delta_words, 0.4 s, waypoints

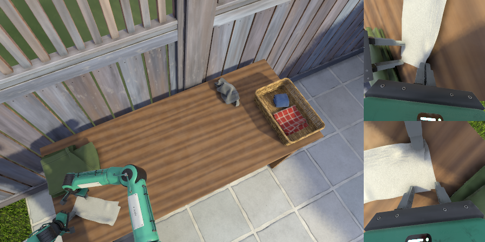R -563 1509 240, -5 98 -18, -97 0 25, 51. L -592 1502 143, 18 82 54, -20 57 -80, 2. Base. Camera 2326, 1 90 43, 100 -1 0

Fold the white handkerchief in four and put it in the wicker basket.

R down 5 near 1 close 3 L right 0
